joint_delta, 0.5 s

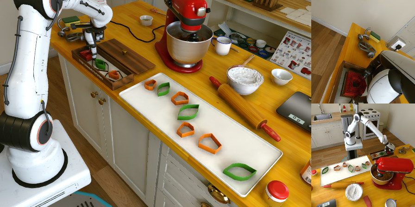R joints -41 27 95 32 41 -80, 485 507 947, -2 1 -100, 18 98 1, 35, tips 21 28 176, 21 105 178, 9 63 92, -15 61 81, -31 59 74. Torso joints 501. Base. Camera 39 -600 1649, 47 58 -67, 81 -58 6

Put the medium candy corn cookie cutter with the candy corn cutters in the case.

R504474494461526537506t500495500i500504500m500499506r500499502l500499502 B500500500
